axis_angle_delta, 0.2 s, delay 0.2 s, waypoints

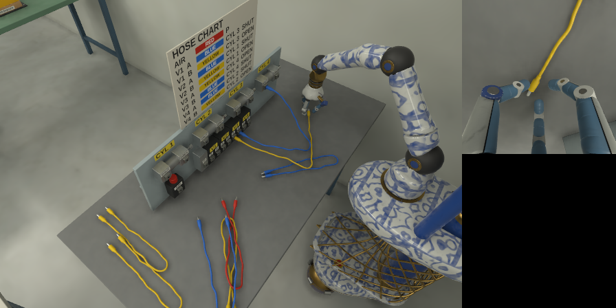R 551 -148 37, 0 1 -100, 86 51 0, 36, tips 0 -26 147, 23 13 147, -23 13 147. Base. Camera 183 897 1042, 38 -48 -79, -78 -62 0

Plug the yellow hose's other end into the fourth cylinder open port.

position: -0.2 -0.2 -1.8; thumb: 0.0 0.0 0.0; index: 0.0 0.0 0.0; middle: 0.0 0.0 0.0
base: 0.0 0.0 0.0
